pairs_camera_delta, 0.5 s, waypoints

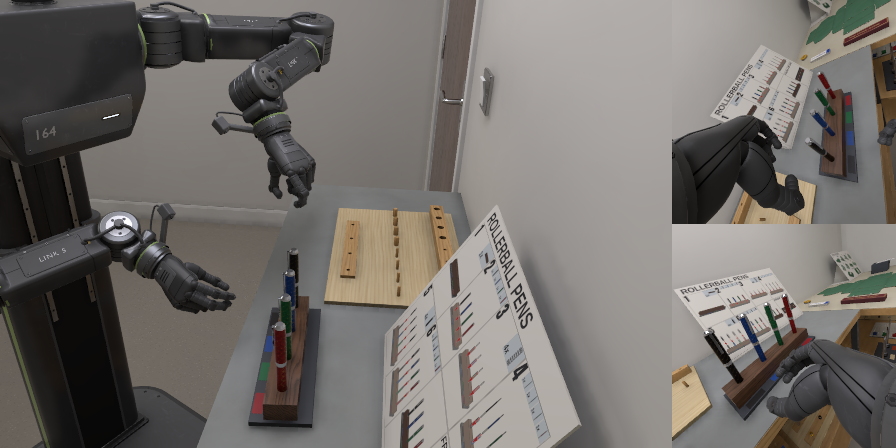R -189 117 939, 79 36 50, 32 45 -83, 26, tips 13 20 104, 20 58 105, 5 59 105, -8 34 55, -18 33 50. L -80 -34 934, 1 89 46, -65 -34 67, 24, tips 13 -14 90, 13 -65 91, 5 -36 62, -8 -34 53, -18 -33 47. Base. Camera 616, 2 -89 -46

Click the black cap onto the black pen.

R: position x=+0 y=+0 z=+0 rotation rx=+0.0 ry=+0.0 rz=+0.1 grip=+1 thumb thumb_x=+0 thumb_y=+0 thumb_z=+0 index index_x=+0 index_y=+0 index_z=+0 middle middle_x=+0 middle_y=+0 middle_z=+0 ring ring_x=+0 ring_y=+0 ring_z=+0 little little_x=+0 little_y=+0 little_z=+0 | L: position x=-7 y=-31 z=+16 rotation rx=+0.5 ry=-0.3 rz=+0.5 grip=+2 thumb thumb_x=+0 thumb_y=+1 thumb_z=+0 index index_x=+0 index_y=-1 index_z=+0 middle middle_x=+0 middle_y=+0 middle_z=+1 ring ring_x=+0 ring_y=+0 ring_z=+3 little little_x=+0 little_y=+0 little_z=+2 | base forward=+0 left=+0 turn_left=+0.0
